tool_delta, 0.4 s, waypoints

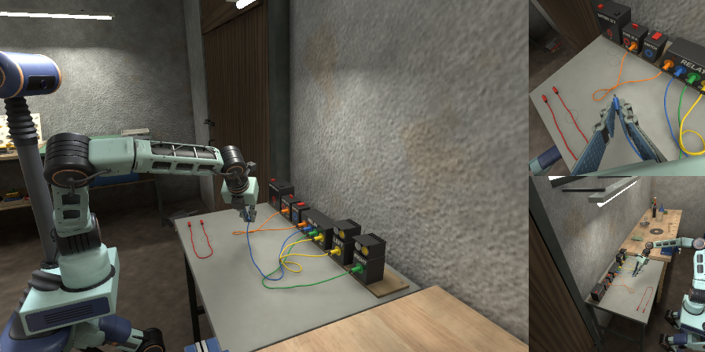R -61 441 950, 11 81 58, 98 0 -18, 11. Base. Camera 559, -1 30 95, 100 3 0

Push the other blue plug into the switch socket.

R554538540464500549494
